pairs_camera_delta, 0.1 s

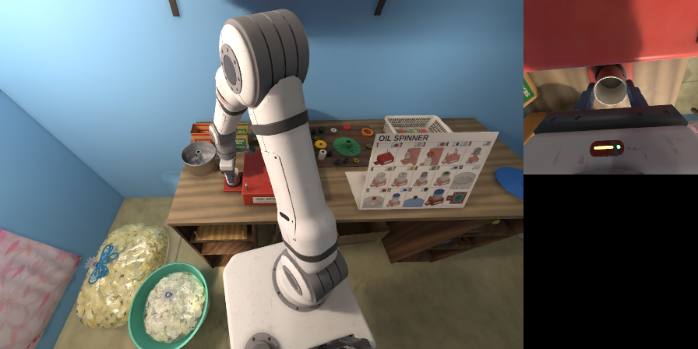R -123 -1 780, 0 60 80, 0 80 -60, 55. Base. Camera 689, 0 -60 -80

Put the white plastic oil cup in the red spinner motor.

position x=+0 y=+1 z=+1 grip=+19
